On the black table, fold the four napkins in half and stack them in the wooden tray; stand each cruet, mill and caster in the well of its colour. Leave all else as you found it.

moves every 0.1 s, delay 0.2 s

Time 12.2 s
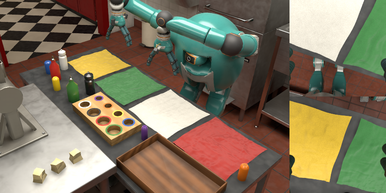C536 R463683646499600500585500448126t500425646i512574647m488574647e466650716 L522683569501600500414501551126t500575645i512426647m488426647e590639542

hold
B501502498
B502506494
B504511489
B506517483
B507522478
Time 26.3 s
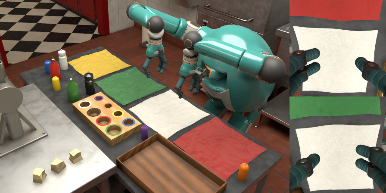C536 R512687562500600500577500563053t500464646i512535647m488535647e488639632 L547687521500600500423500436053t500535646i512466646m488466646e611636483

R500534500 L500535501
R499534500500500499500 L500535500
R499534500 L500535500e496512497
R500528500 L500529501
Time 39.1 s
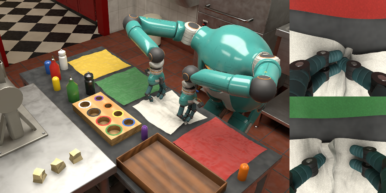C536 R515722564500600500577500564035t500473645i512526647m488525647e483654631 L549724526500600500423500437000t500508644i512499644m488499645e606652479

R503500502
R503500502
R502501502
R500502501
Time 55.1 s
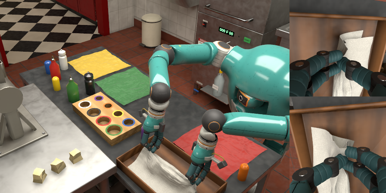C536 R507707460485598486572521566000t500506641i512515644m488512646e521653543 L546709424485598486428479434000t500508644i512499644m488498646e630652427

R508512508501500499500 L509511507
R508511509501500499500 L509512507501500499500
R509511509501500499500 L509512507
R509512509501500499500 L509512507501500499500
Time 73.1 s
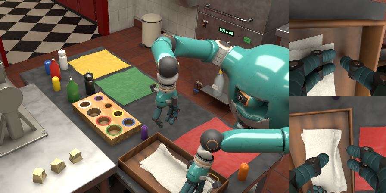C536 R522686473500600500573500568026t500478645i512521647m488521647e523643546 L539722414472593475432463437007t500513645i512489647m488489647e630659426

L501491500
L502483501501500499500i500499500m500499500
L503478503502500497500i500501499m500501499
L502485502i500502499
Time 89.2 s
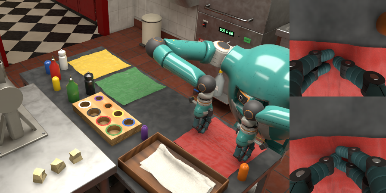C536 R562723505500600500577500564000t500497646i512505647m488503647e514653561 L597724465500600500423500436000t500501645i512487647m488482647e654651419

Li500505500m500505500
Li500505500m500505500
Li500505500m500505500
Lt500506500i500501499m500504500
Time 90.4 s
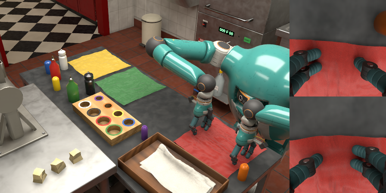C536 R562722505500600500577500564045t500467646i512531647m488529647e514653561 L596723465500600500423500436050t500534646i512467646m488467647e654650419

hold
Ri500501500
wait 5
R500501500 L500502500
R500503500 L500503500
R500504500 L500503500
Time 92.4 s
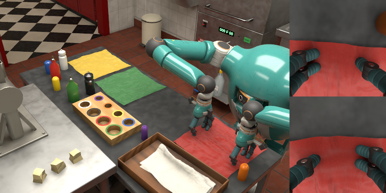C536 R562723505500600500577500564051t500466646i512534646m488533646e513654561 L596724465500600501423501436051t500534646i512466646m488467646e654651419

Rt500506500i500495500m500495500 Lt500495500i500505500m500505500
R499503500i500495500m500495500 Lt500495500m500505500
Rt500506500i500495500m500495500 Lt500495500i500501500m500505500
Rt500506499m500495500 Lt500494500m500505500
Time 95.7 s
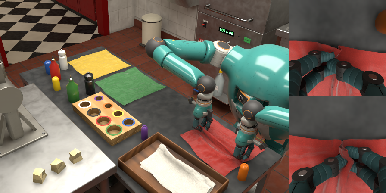C536 R562723505500600500577500564000t500506640i512517644m488516645e513654561 L596724465499600500423500436000t500493639i512488644m488492644e654651419

Lt500484489m500517491
L500505499i500517492
hold
R500503500
L501505499
hold
Rt500519487i500486495
L501506499
R499503500
hold
Ri500485494m500478491
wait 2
R499502500 L501504499
R499499500 L501502499
R500496500 L501499499
R500493500 L501495499
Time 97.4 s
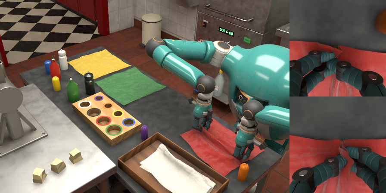C536 R562723505500600500577500564000t500506641i512517644m488516645e513654561 L596724465500600500423500436000t500493639i512488645m488493645e654651419

R500491500 L500493500m500518491
R500491500 L500491500i500517492
R500491500 L500491499t500483488
R500491500 L500491499i500517492
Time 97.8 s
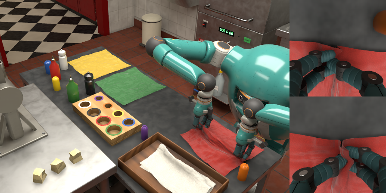C536 R562720505500600500577500564000t500506641i512517644m488516645e514653561 L596721465500600500423500436000t500493640i512489644m488493645e654650419

R499491500 L500491500
R499492500 L500492500i500517492m500518490
R500494500 L500494500
R500495500 L500495499
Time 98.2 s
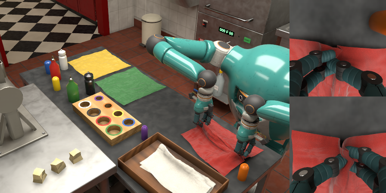C536 R562716505500600500577500564000t500506641i512517644m488516645e514651562 L596717465500600500423500436000t500493640i512489644m488493645e655648419

hold
hold
hold
R500496500 L500496500
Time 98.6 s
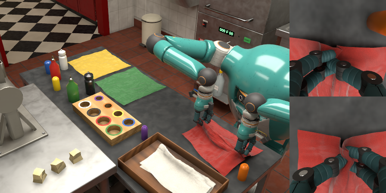C536 R562715505500600500577500564000t500506641i512517644m488516645e514650562 L596716465500600500423500436000t500493640i512489644m488493645e656648420

R500491500 L500491500
R500486500 L500484500
R500483500 L500481500
R500481500 L500479500e502488504
R499481500 L500479500
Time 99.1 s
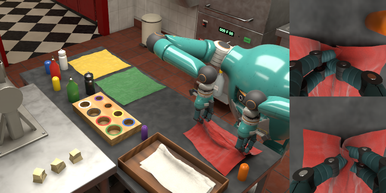C536 R562711505500600500577500564000t500506641i512517644m488516645e514648563 L596712465500600500423500436000t500493640i512489644m488493645e656646420

R499481500 L500479500
R500481499 L500480500
R500481499 L500480499
R499482500 L500479499
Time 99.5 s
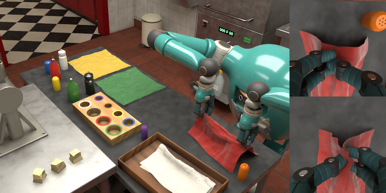C536 R562703505500600500577500564000t500506641i512517644m488516645e515644564 L596703465500600500423500436000t500493640i512489644m488493645e657642421

R498482499e504489503 L499479499
R497482498 L498480499
R496481497 L497480498
R495481497 L495480497e498490505
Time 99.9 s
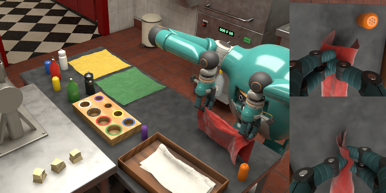C536 R561695505500600500577500564000t500506641i512517644m488516645e517640565 L596694464500600500423500436000t500493640i512489644m488493645e658639422

R495482497 L494480496
R494482496 L494480496
R494482495 L494481495
R494483495 L494481495
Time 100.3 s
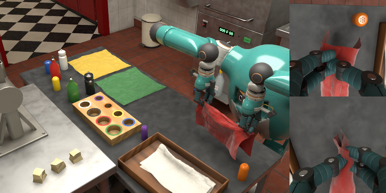C536 R560687503500600500577500564000t500506641i512517644m488516645e518637565 L594685463500600500423500436000t500493640i512489644m488493645e657635424

R494486496 L494484496
R495490497 L496489497
L498495498
hold
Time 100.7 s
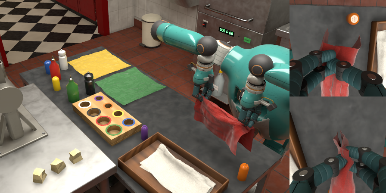C536 R557680502500600500577499564000t500506641i512517644m488516645e519635565 L591677461500600500423500436000t500493640i512489644m488493645e656633426

R500500500 L500500500
hold
hold
hold
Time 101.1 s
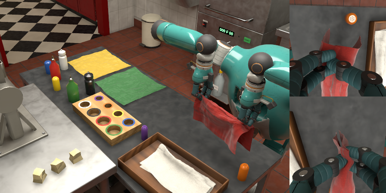C536 R556678501500600500577500564000t500506641i512517644m488516645e519635564 L591676461500600500423500436000t500493640i512489644m488493645e655633426

hold
hold
hold
hold
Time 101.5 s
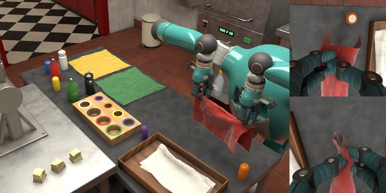C536 R556678501500600500577500564000t500506641i512517644m488516645e519635564 L591676461500600500423500436000t500493640i512489644m488493645e655632426

hold
hold
hold
R496500497499500501500 L496500497
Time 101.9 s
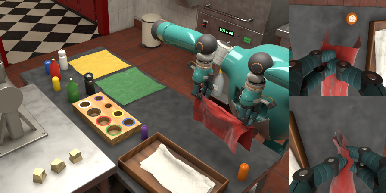C536 R556678501500600500577500564000t500506641i512517644m488516645e519635564 L591676461500600500423500436000t500493640i512489644m488493645e655632426

R491499494499499501500 L491500493499499500500
R485499490499498501500 L486500490499498500500
R481499487499498501500 L483500488499498501500
R480500485499498501500 L481500486499498501500
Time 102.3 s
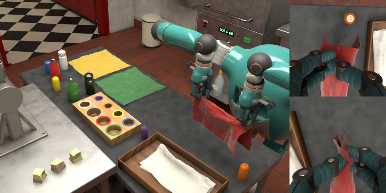C536 R555678500499600499577501564000t500506641i512517644m488516645e519635564 L589676459500600500424500435000t500493640i512489644m488493645e654633426

R481500484499498501500 L481500485500497501500
R480500484499497501500 L481500485500497501500
R480499485499497501500 L482500486499498501500e490498504
R481499485499498502500 L482500486498498501500
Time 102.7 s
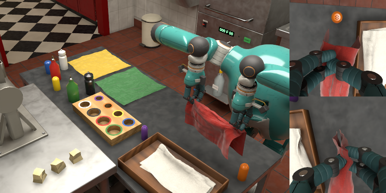C536 R547678494498600498575502567000t500506641i512517644m488516645e519637562 L581676454499600499426499433000t500493640i512489644m488493645e650634427

R481499485499498502500 L481499485499498501500
R481500484498498502500 L482501485499499501500
R481501483e503499493 L482501485
R481501484498500502500e503499492 L482501485499500502500
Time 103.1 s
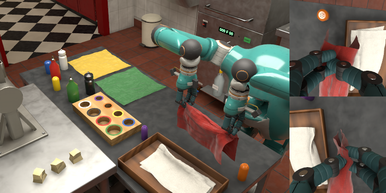C536 R538678487497600497572504569000t500506641i512517644m488516645e520638558 L573676447498600498428497430000t500493640i512490644m488493645e645634428

R481500484498500502500 L482502484499500502500
R481501483498500502500 L482503484498500502500
R481502483498500502500 L482504485
R482503483498500502500 L483503485499500501500t500482487
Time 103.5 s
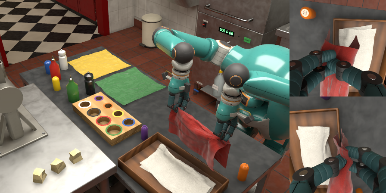C536 R530678480495600495571508570000t500506641i512517644m488516645e521638554 L565676440496600497428495430000t500493640i512490644m488493645e640635429

R482503483498500502500 L483504485499500501500
R483503484498500502500 L484505485498499502500i500517492
R483504485498500502500 L484507486m500519490
R484508485498500502500 L485510486499500502500
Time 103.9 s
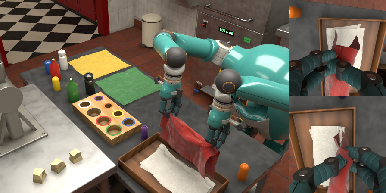C536 R522679472492599492571511570000t500506641i512517644m488516645e522640549 L558678434495600495428493431000t500493640i512490644m488493645e634637431

R484511485498500502500 L485513487
R485514485498500503500 L486515487498500501500m500516492
R485515486498500503500 L486515487498500501500
R485515486497500502500 L486515486498500502500t500488490
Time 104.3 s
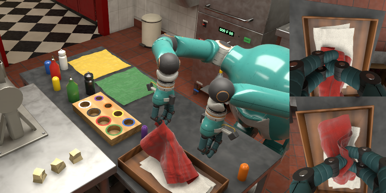C536 R515682466490599490571514569000t500506641i512517644m488516645e524642544 L551682427493600493429490430000t500491639i512493643m488495644e629640432

R485514485497500502500 L486513486
R489510488498500502500 L489509489499500502500t500489490i500513494
L494503495499500501500t500494494i500508497m500510495
R499500499 Lt500499498i500503499m500505498
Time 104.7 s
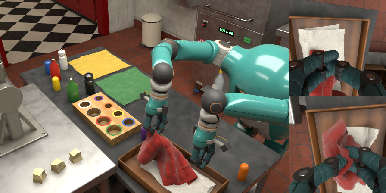C536 R509689459487598487570519569000t500506641i512517644m488516645e525646540 L546688421491599491429487431000t500491639i512493643m488496644e624644434

L500499501t500505501i500498501m500500501
Lt500510504i500493503m500495503
Lt500510504i500492503m500494503
R501495499 L504499500501500500500t500509504
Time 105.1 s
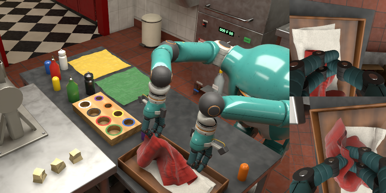C536 R507690458485598486570520568000t500506641i512517644m488516645e526647539 L544689420490599490429486431000t500494639i512493643m488496644e623644435

R503489498499500501500 L509497500502500501500t500509503
R507481497 L517495500504500502500t500509503m500494502
R509475497499500502500 L523493500505500503500t500509502i500500501m500495501
R510471496498500502500 L525493501506500503500t500511502i500500501m500495501
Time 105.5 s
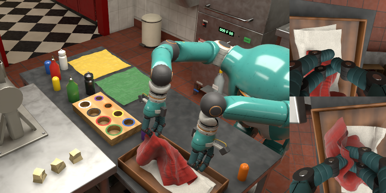C536 R508688457485598485570521568000t500506641i512517644m488516645e526646539 L546689420490599492429487431000t500501641i512487646m488492646e625644433

R510471497498500502500 L525494503506500503500t500509502
R509471498498500502500 L523495504506501503500t500508501i500499500m500496500
R509472498498500502500 L521495504506501503500t500504501
R510472499498500502500 L519496506507500503500t500504501i500497500m500497500
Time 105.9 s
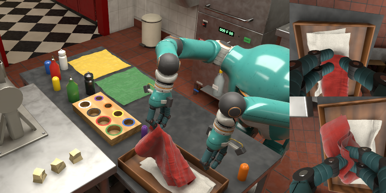C536 R512676456482597483569524568000t500506641i512517644m488516645e529640538 L556686421485599499430489430009t500512644i512486647m488487648e638644426

R511470500498500502500 L517497507507500503500m500498500
R511468503498500503500 L516497508507501503500t500504500i500496499m500496499
R512467505497500503500 L515497508507501504500t500501500i500499499m500499499
R513468506497500503500 L515498509506500504500t500503500i500496499m500496499
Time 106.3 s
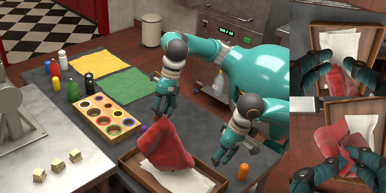C536 R516664455480596480569529567000t500506641i512517644m488516645e533634537 L564684424480598509430492429017t500517645i512484647m488484648e648645422

R514471508498500503500 L515498509506500503500i500498500m500498500
R515478509498500502500 L514498509507501503500t500505500i500495500m500495500
R516485510498500502500 L514498510507501504500t500502500i500498500m500498500
R516492511 L514499511507501504500t500505500i500495500m500495500
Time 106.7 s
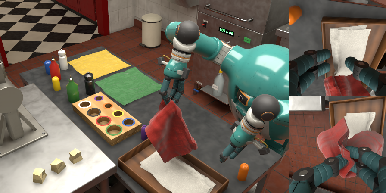C536 R521650458475594476567534566000t500506641i512517644m488516645e536627540 L570683428475595518430495429023t500520645i512481646m488481646e658646420

R516496512 L514499511506501504500t500502500i500498500m500498500
R517499512 L514499511506501503500t500505500i500495500m500495500
R518499514 L514499512507501503500t500502500i500498500m500498500
R519499516 L514500513507501504500t500504500i500495500m500495500
